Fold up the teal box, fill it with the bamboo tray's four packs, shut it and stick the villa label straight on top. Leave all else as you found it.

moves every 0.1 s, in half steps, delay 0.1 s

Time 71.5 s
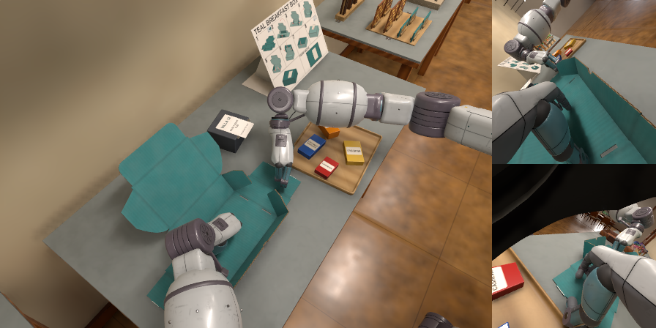C553 R533733418509599486484488402028t525525637i524592638m509555592e633674430 L483732355486599509441499420069t519503653i518381654m509446591e504675227

Rt499496499
Rt499496500
R497514507
R493498510t498496501
R479490519494498499500t499496501
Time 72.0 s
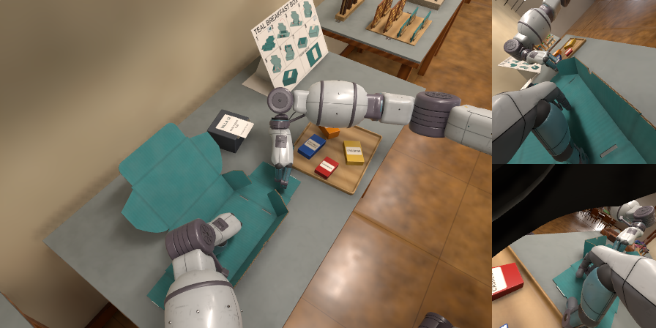C553 R533733418509599487484489402030t524523635i524594637m509554593e633674430 L483732355486599509441499419069t519503653i518381654m509446591e504675227

R450492535t499497501
R431502544t500501500
R425508546
R440516537
R464526523
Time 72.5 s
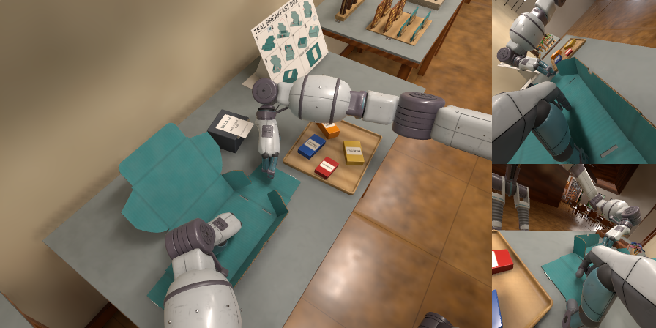C553 R521732426509598484485485402032t523522635i524594637m509554593e618669424 L483732356486599509441499420069t519504653i518382654m509446591e504675227

R484532513t500501500
hold
R492512503
hold
R494508504
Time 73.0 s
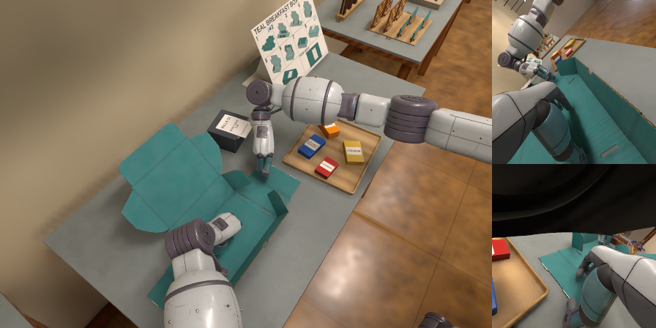C553 R519735428509598485485486402031t523523635i524594637m509554593e610667418 L483732356486599509441499420069t519504653i518382654m509446591e504675227

hold
R498510506
R498512504
R498514504
R496514505
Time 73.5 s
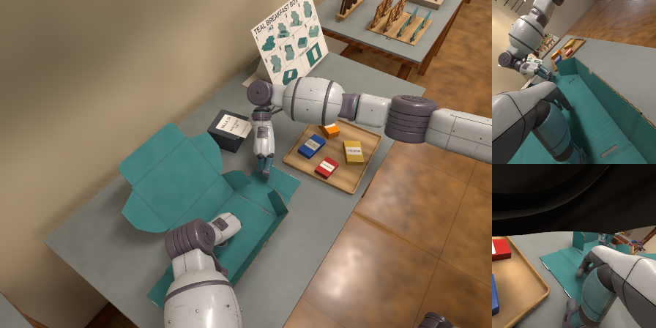C553 R520736428509598485485486402031t523523635i524594637m509554593e611667419 L483732356486599509441499420069t519504653i518382654m509446591e504675227

R494516504
R495506502t501499501
R495506502
hold
hold
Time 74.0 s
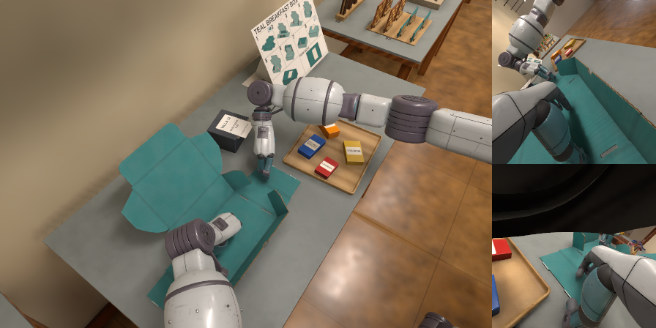C553 R520736428509598485485487402031t524523636i524594637m509554593e611668419 L483732356486599509441499420069t519504653i518382654m509446591e504675227

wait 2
R490510498
R486510492
R483510488t499500500
R485510489
R487512490
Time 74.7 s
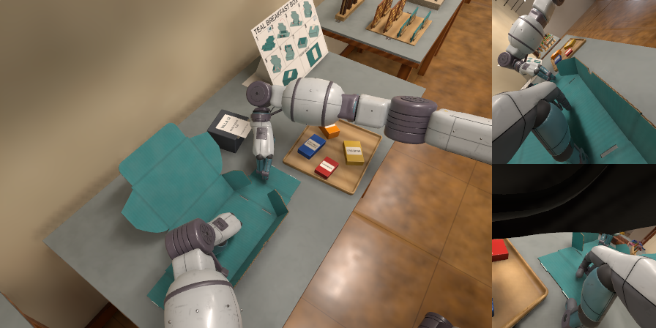C553 R519735427509598485485487402032t525521636i524594637m509554593e610668418 L483732356486599509441499420069t519504653i518382654m509446591e504675227

hold
R490512493498500499500t497503499
hold
Rt496504498
R488506493
